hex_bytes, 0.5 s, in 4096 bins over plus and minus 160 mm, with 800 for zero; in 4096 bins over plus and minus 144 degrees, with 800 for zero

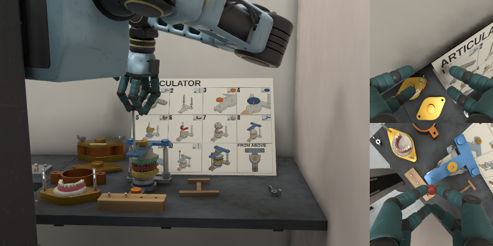R -113 169 1083, -10 99 9, 67 0 75, 8, tips 19 -11 130, 19 13 130, -19 5 130, -19 -5 130. L -171 129 1409, 31 79 53, 78 11 -62, 49, tips 18 33 116, 19 -33 116, -19 -32 116, -19 32 116. Base. Camera 398, 0 19 98, 100 1 0

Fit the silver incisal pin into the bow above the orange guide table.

7E57FE892800800800FFF8008008008008008008008008008008008008008008008008008008F0800800800800800800800800800800800800800800800
